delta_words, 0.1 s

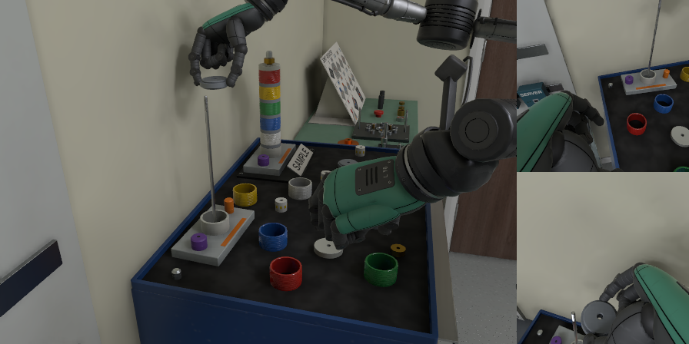R -79 172 767, -16 87 -47, -95 1 32, 28, tips 16 16 124, 15 75 126, 6 45 63, -11 42 56, -22 42 51. L 105 288 479, 8 87 49, 99 0 -15, 40, tips 15 -9 125, 15 -85 125, 6 -43 74, -10 -40 66, -21 -39 60. Base. Camera 461, -1 41 91, 100 3 0

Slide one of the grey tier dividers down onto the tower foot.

R left 9 near 24 tipaway 0 close 15t501516497i502483496m500500500r500500500l501500501 L near 1 close 1t501500499i500500500m500500500r500500499l500500500 B500500500
